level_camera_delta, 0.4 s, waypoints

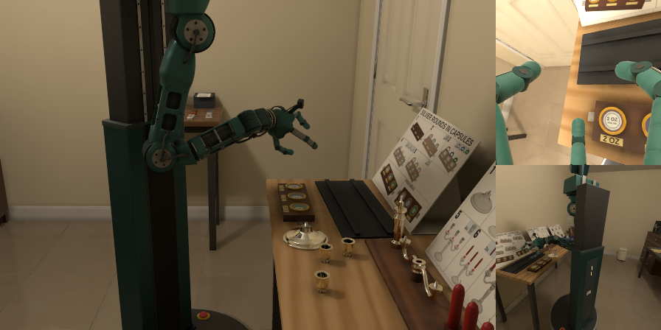R 178 425 1509, 69 60 39, -22 70 -68, 94, tips 0 -56 152, 48 28 152, -48 28 152. Base. Camera 602, 0 32 95, 100 0 0

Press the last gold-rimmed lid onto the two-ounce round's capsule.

R501498500502500496501t500500500i500500500m500500500 B500500500
